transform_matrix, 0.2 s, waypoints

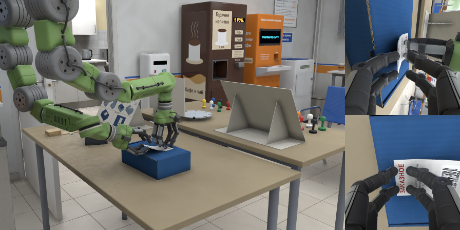R 535 -106 92, 1 0 -100, -100 -2 -1, 12, tips 19 -14 147, 18 14 147, -18 14 147, -18 -13 146. L 432 -109 114, 91 2 -42, 42 1 91, 11, tips 18 14 147, 18 -12 145, -18 -14 146, -18 14 147. Base. Camera -260 -1177 510, 60 77 -22, 79 -61 0
right matrix: 0.024 -1.000 0.009 0.535 -1.000 -0.024 0.002 -0.106 -0.002 -0.009 -1.000 0.092; gripper: 0.012; thumb: 0.019 -0.014 0.147; index: 0.018 0.014 0.147; middle: -0.018 0.014 0.147; ring: -0.018 -0.013 0.146
left matrix: -0.023 0.419 0.907 0.432 1.000 0.008 0.022 -0.109 0.002 0.908 -0.420 0.114; gripper: 0.011; thumb: 0.018 0.014 0.147; index: 0.018 -0.012 0.145; middle: -0.018 -0.014 0.146; ring: -0.018 0.014 0.147
base: 0.000 0.000 0.000

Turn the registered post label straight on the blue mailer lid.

right matrix: 0.025 -1.000 0.001 0.532 -1.000 -0.025 0.002 -0.107 -0.002 -0.001 -1.000 0.077; thumb: 0.018 -0.015 0.147; index: 0.018 0.012 0.147; middle: -0.018 0.013 0.147; ring: -0.018 -0.019 0.149
left matrix: -0.028 0.423 0.905 0.433 1.000 0.008 0.027 -0.109 0.005 0.906 -0.424 0.114; index: 0.018 -0.013 0.146
